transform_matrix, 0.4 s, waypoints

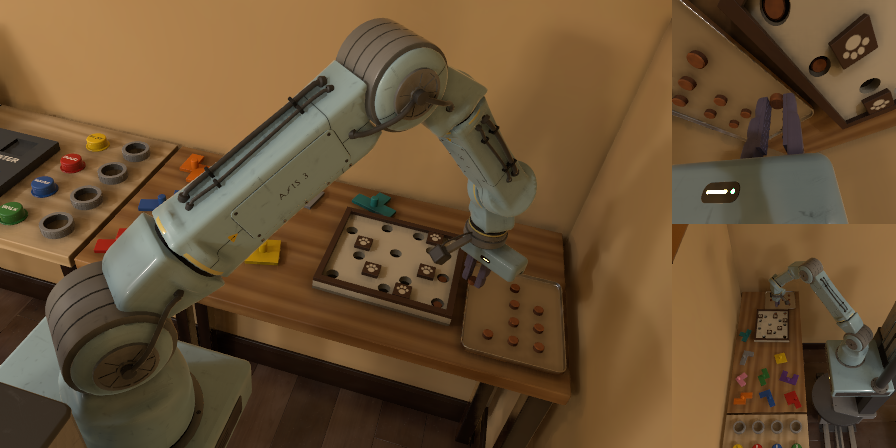R 477 -396 57, 1 1 -100, 53 85 1, 15. Base. Camera -249 -307 726, 74 16 -65, 28 -96 7
matrix: -0.848 0.530 0.011 0.477 0.530 0.848 0.008 -0.396 -0.005 0.013 -1.000 0.057; gripper: 0.015
base: 0.000 0.000 0.000

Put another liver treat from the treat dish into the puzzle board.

matrix: -0.994 0.108 0.014 0.541 0.109 0.994 0.012 -0.325 -0.013 0.013 -1.000 0.054; gripper: 0.010
